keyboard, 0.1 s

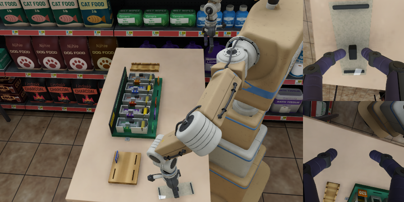R 264 874 1227, 0 100 0, 15 0 -99, 54, tips 0 -36 146, 0 35 146. L 37 1026 478, 16 99 2, -14 0 99, 25, tips 0 21 146, 0 -21 147. Base. Camera 1051, -4 72 69, 100 6 0

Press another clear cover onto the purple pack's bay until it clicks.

-
